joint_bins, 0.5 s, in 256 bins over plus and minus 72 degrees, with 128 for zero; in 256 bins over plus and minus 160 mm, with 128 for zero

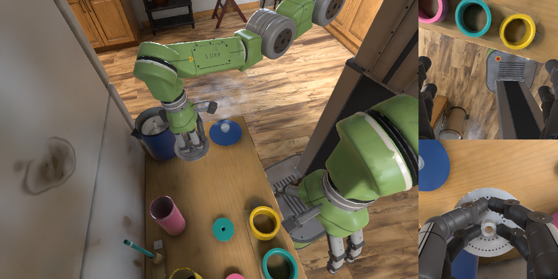R joints -9 0 68 37 126 149 68, 512 -100 150, -15 8 -99, 46 89 0, 0, tips 18 -6 146, 18 7 146, -18 16 146, -18 -16 146. L joints 4 -45 95 66 111 158 -162, 403 219 201, 0 0 -100, 0 -100 0, 126, tips 18 74 147, 18 -74 147, -18 -74 147, -18 74 147. Torso joints 782. Base. Camera 592 257 630, -19 -57 -80, -90 43 -9

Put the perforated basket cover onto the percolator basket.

148 151 117 116 130 126 129 0 128 128 128 128 128 128 128 128 128 128 128 128 128 130 124 131 127 129 127 255 128 128 128 128 128 128 128 128 128 128 128 128 132 128 128 128
